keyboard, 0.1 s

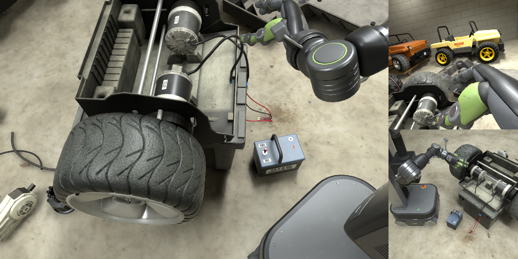R 74 430 458, -71 53 47, 47 -13 87, 63, tips 16 12 114, 26 90 113, 6 91 115, -12 46 64, -25 44 58. Camera 1119, -9 88 47, 99 10 0

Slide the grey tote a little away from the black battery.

> a1 f22 s8 k1 q2 l2 thumb 0 -3 1 index 0 2 0
